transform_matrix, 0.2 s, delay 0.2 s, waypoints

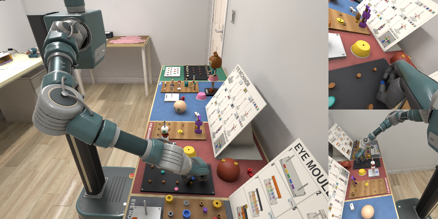R 519 -356 1, 1 7 -100, 81 59 5, 6, tips 18 32 105, 18 62 107, 6 43 74, -10 40 65, -21 39 59. Base. Camera 473 -872 615, -8 85 -52, 100 8 -4
matrix: -0.591 0.806 0.014 0.519 0.805 0.589 0.069 -0.356 0.048 0.052 -0.997 0.001; gripper: 0.006; thumb: 0.018 0.032 0.105; index: 0.018 0.062 0.107; middle: 0.006 0.043 0.074; ring: -0.010 0.040 0.065; little: -0.021 0.039 0.059
base: 0.000 0.000 0.000

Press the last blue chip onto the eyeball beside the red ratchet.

matrix: -0.590 0.807 0.014 0.520 0.806 0.588 0.069 -0.356 0.047 0.052 -0.998 -0.004; gripper: 0.007; thumb: 0.018 0.031 0.107; index: 0.018 0.063 0.108; ring: -0.010 0.040 0.067; little: -0.021 0.040 0.058
base: 0.000 0.000 -0.001
